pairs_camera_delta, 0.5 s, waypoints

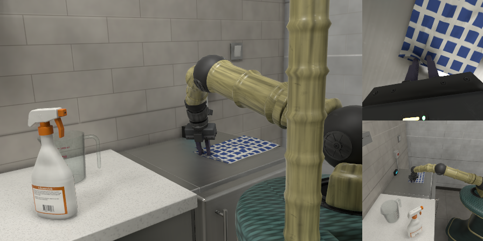R 91 122 1257, 18 85 50, 94 -1 -33, 22. Camera 401, -5 -98 -21

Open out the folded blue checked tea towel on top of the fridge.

position x=-155 y=+29 z=-75 rotation rx=-7.4 ry=+0.1 rz=+2.2 grip=+1
